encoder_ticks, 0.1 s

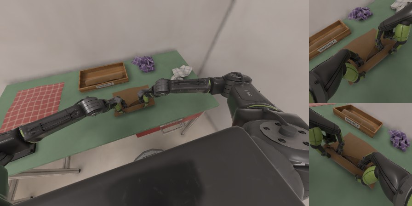R joints 59 43 -85 113 42 -55 72, 433 -57 881, -18 29 -94, 97 24 -11, 22, tips 15 28 125, 23 65 125, 6 65 125, -10 40 66, -22 39 60. L joints 59 44 -86 114 41 -55 74, 428 62 883, -17 -29 -94, -97 22 11, 22, tips 15 -28 124, 24 -65 126, 6 -65 125, -10 -40 66, -21 -39 60. Torso joints 479. Base. Head -18 58. Camera 89 -21 1433, 50 -16 -85, -31 -95 0
2722,2533,1082,3329,2530,1427,2862,22,15,28,125,23,65,125,6,65,125,-10,40,66,-22,39,60,2725,2545,1074,3350,2511,1420,2888,22,15,-28,124,24,-65,126,6,-65,125,-10,-40,66,-21,-39,60,479,0,0,2048,1844,2708

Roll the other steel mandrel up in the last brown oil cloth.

2747,2517,1081,3284,2637,1419,2814,21,15,28,124,23,65,126,6,64,125,-10,40,66,-21,39,59,2750,2530,1073,3300,2631,1418,2834,21,15,-28,124,24,-65,126,6,-64,125,-10,-40,67,-21,-38,60,479,0,0,2048,1845,2708
